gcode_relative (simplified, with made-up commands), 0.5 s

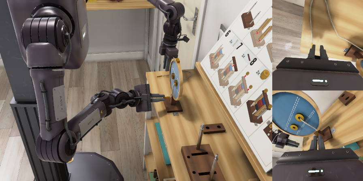R 426 27 72, 84 44 -32, 10 -70 -71, 4. L 468 278 66, -6 -7 -100, 31 -95 5, 16. Base. Camera 313 -899 809, 0 80 -60, 100 0 1

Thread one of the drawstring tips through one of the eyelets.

T1 G91 G1 X3.0 Y-0.1 Z-11.6 A0.0 B0.0 C0.0 S0.2
T2 G91 G1 X-10.8 Y19.4 Z-19.0 A3.1 B-0.4 C1.6 S15.5
